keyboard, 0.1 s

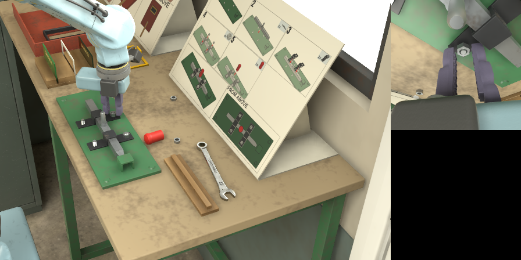R -153 717 1031, 1 100 1, -98 1 19, 17. Camera 1667, 1 60 80, 100 -2 0

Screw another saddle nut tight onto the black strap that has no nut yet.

> r1 w2 q12 z10
